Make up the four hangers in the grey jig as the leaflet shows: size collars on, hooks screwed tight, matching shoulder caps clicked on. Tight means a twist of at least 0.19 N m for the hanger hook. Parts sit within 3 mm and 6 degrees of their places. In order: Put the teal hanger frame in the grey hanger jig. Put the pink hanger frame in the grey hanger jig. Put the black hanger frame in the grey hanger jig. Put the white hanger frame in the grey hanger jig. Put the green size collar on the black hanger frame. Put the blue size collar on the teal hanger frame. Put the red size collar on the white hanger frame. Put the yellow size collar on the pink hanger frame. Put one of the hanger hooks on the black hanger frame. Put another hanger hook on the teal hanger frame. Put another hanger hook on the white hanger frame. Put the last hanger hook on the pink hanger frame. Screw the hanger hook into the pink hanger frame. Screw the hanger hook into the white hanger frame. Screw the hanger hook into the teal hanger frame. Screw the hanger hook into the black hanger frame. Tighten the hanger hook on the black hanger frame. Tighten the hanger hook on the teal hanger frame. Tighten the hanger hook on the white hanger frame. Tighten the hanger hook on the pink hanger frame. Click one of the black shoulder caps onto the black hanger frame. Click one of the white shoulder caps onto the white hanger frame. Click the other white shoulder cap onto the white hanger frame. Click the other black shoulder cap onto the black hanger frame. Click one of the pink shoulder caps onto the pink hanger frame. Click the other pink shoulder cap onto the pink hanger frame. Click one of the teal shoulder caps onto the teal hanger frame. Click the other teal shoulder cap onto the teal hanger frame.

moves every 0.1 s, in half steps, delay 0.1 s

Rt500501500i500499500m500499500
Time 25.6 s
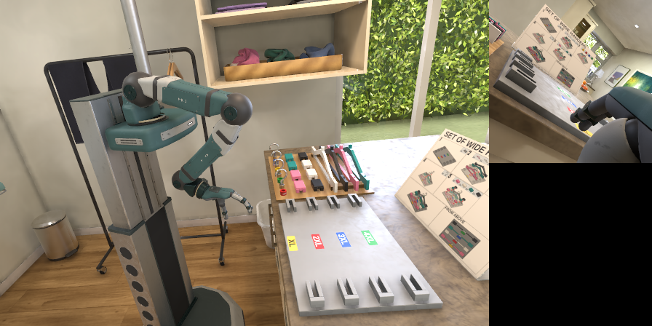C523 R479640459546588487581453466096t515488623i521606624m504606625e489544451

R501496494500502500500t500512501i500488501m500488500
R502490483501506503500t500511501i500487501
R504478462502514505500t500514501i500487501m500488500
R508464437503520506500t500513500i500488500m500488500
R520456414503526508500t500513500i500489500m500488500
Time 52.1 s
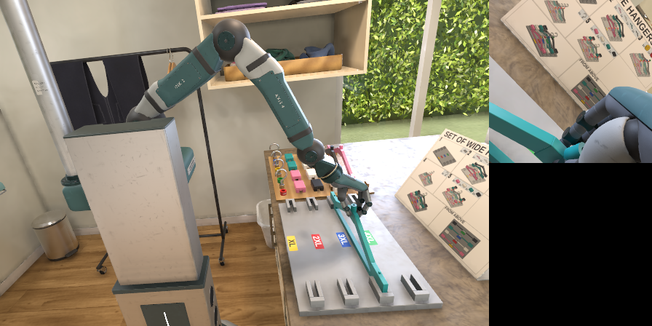C523 R569622420505599489600495496008t515535624i521557626m504559625e491497432

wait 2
Rt501506499i500495498
Rt500502500i500498500m500499500
Rt500499500i500501500m500501500
Rt500497500i500503500m500504500
Rt500495500i500505500m500506500
Rt500493499i500509499m500506500
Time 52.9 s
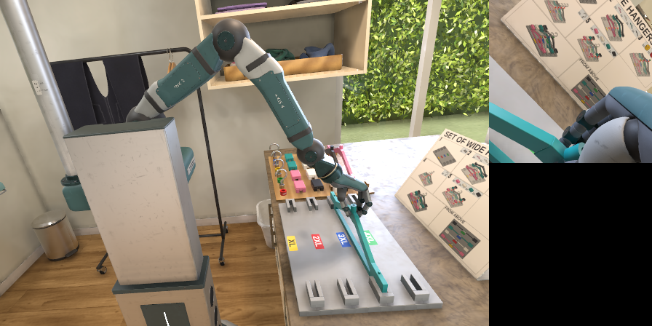C523 R569622420505599489600495496013t515533625i521559626m504561625e491497432

Rt500496499i500506499m500503500
R500500500t501498500
R500498500
R500488500
R500476500i500499500
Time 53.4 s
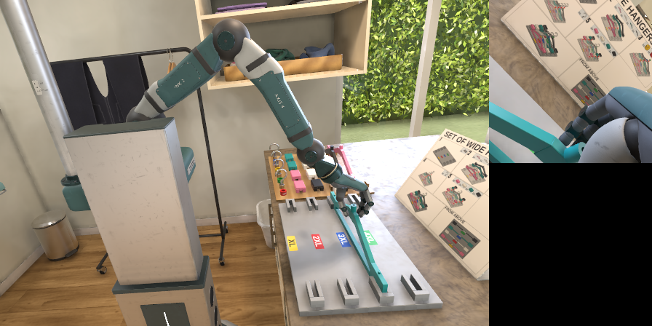C523 R569622420505599489600495496023t515528624i521566625m504565625e491497432

R500462500
R500452500
R509438500
R521436504
R548454507501498503500
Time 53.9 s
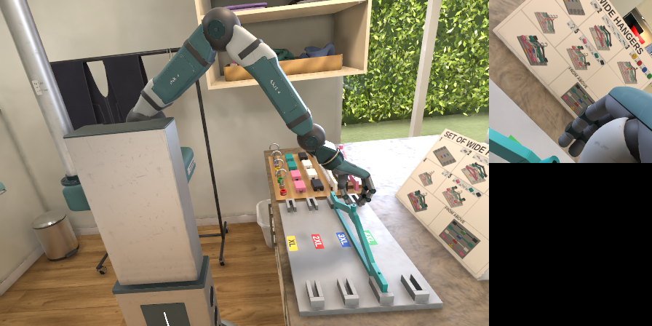C523 R570610420505599489600495496022t515528625i521565625m504565625e486490433

R573478511502498505500
R586498513502498505500
R588502512503498504500
R584502512501498503500
R577502513501498503500
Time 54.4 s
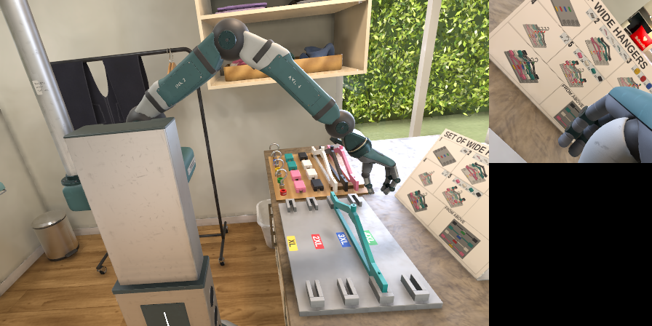C523 R590606423501600491600499498022t515528625i521565625m504565625e491496434

R557502512502498501500
R537502506
R517500502
R504500502500500500500
hold
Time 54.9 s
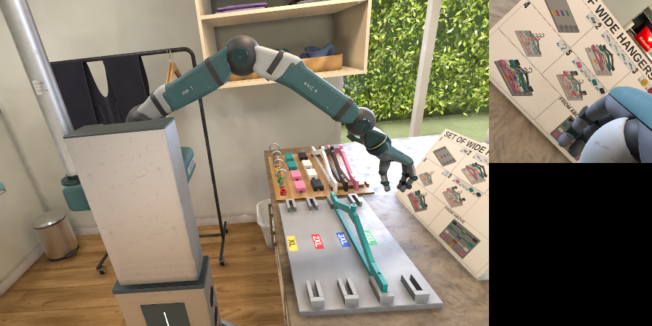C523 R600607425500600492600500499022t515528625i521565625m504565625e498506435

R500500500
hold
B504500500
B512500500
B521500500
B530500500
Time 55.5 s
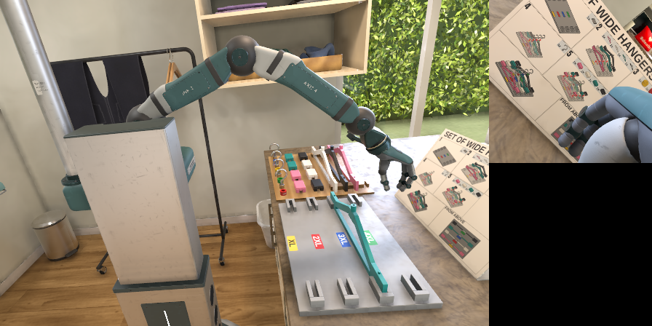C523 R600607427499600492600500499022t515528625i521565625m504565625e498507437

B538500500
B546500499
R499500502 B553500499
B559500499
B564500500
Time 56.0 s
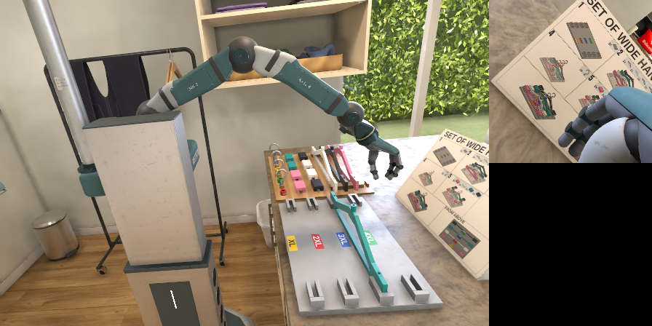C523 R601607447499600492600500499022t515528625i521565625m504565625e498507458

B569500500
B572500499
B573500499
B574500499
B574500500
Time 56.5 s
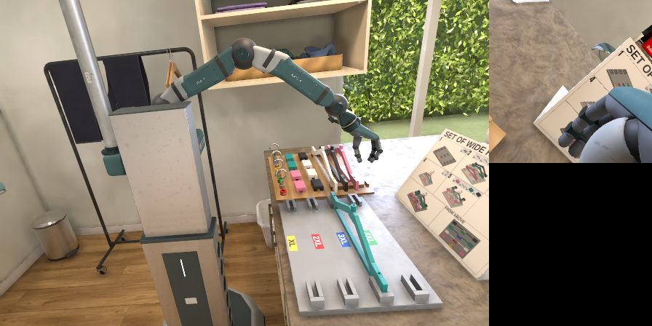C523 R601607483499600492600500499022t515528625i521565625m504565625e498507493

B572500500
B570500500
B566500499
B562500499
B557500499
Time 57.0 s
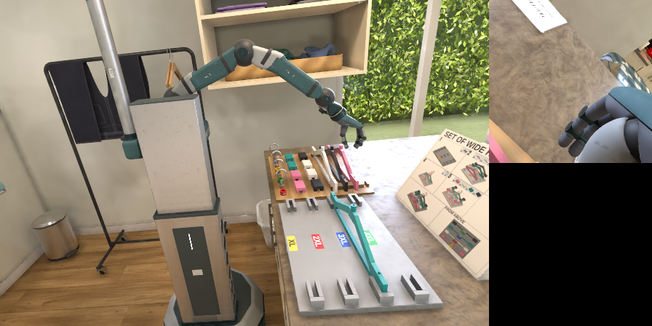C523 R602607519499600492600500499022t515528625i521565625m504565625e499507529

B550500500
B542500500
B534500500
B526500500
B517500500
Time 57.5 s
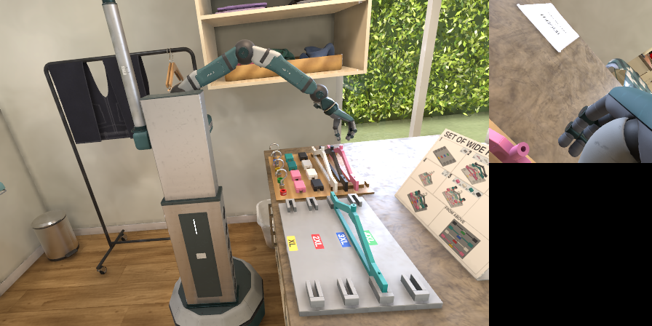C523 R602607544499600492600500499022t515528625i521565625m504565625e499507554

B508500500
hold
hold
hold
hold
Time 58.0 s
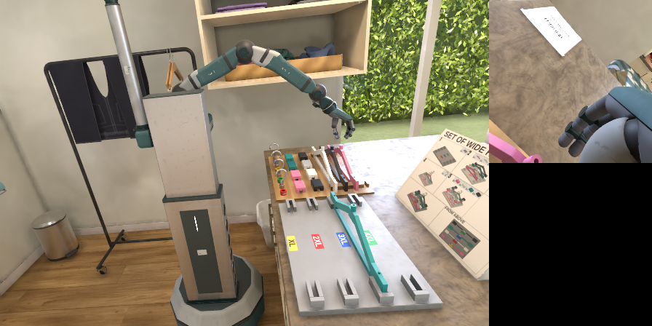C523 R602607548499600492600500498022t515528625i521565625m504565625e499507558

hold
hold
R499508502
R500518504
R501534507
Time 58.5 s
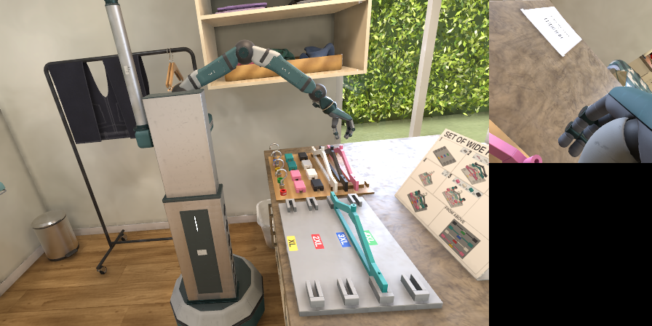C523 R602607548500600492600500498022t515528625i521565625m504565625e500507559

R503542508
R501544507
R500542504500500500500
R499540502
R500538500
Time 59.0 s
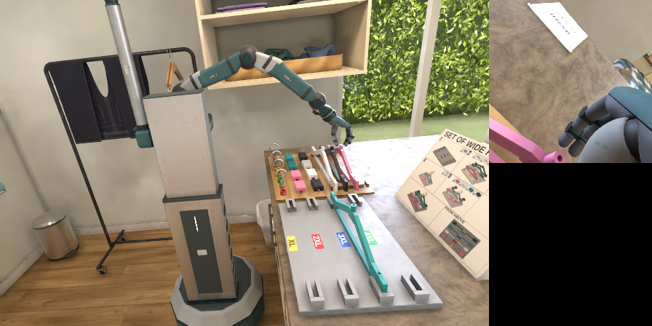C523 R602618550499600492600501499022t515528625i521565625m504565625e503514559

R500532500
R500522500
R500512500
hold
hold
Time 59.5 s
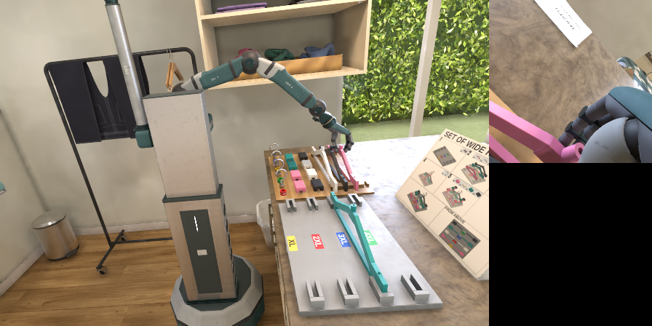C523 R602624550499600492600501499022t515528625i521565625m504565625e504518559

hold
Rt500506500i500497500m500495500
hold
Ri500496500m500495500
Rt500505500i500496500m500495500
Rt500505500m500495500
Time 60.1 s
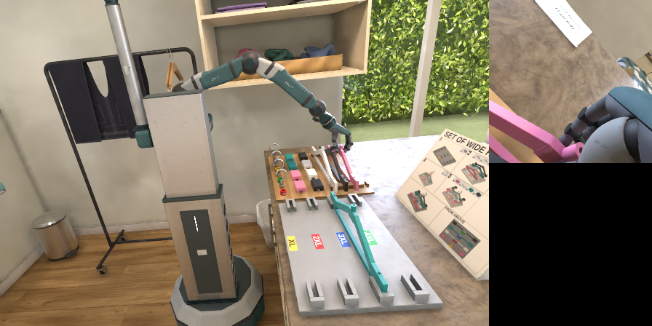C523 R602624550499600492600501499013t515533625i521562625m504561625e504518559

Rt500505500i500496500m500495500
Rt500500499i500496500m500500499
Ri500496500m500501499
Rt500507498i500499500m500497499
Rt501513497i500498499m500495499
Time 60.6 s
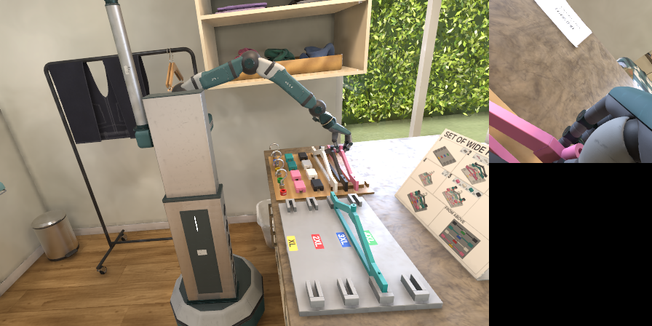C523 R602624550499600492600501499010t515533625i521558626m504559625e504518559

R500496500
R500488500i500496498
R500474500t500510497
R500462500
R498448499m501494497
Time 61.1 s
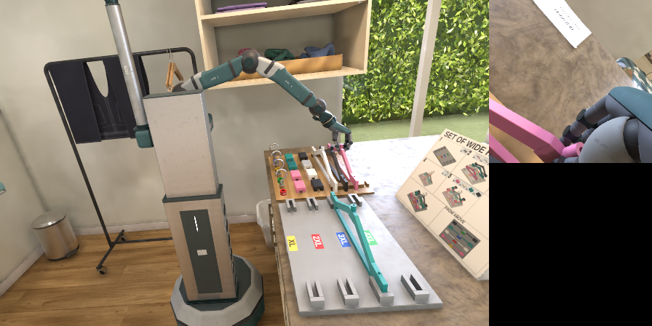C523 R602622550499600492600501499008t515536625i521559625m504559626e504516559

R498436499
R500424500
R500414500
R499410502
R497408501
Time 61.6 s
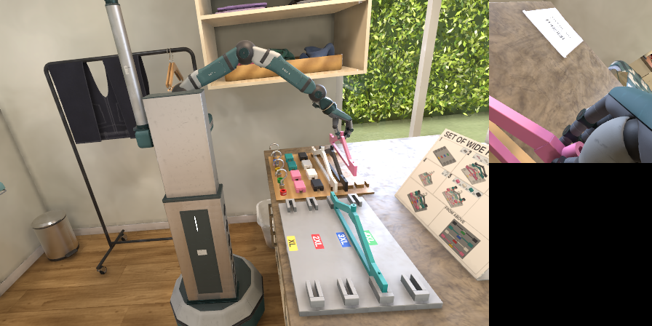C523 R602605550500600492600500499008t516536625i521559625m504558626e499506559

R484416501
R462428500
R438452502500502500500
R420476501
R411496501
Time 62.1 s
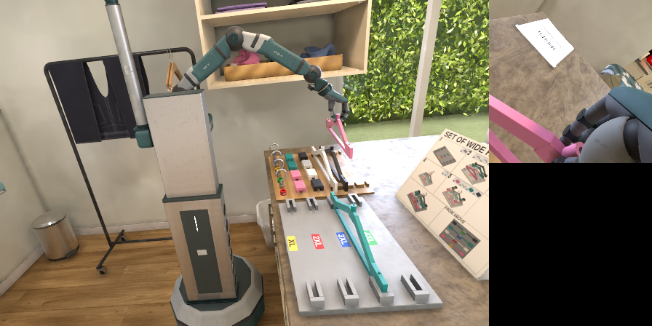C523 R595586550500600492600500498008t516536625i521559625m504558626e489491560

R410504500499502502500
R410504500
R409504502501502503500
R407504501501504503500
R409504502
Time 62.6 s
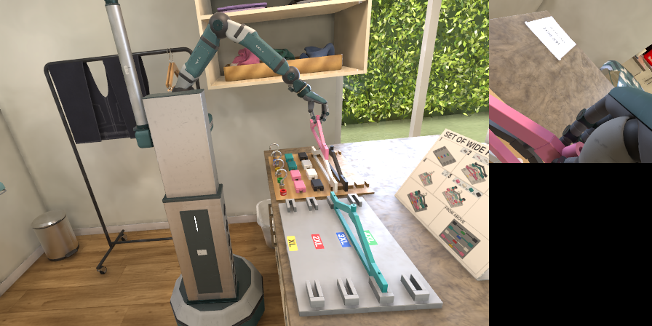C523 R572586550500600492600500497008t516536625i521559625m504558626e475478561

R410502500500502500500t500509498
R410502500500502500500
R409502502
R409504502501504503500
R416504501
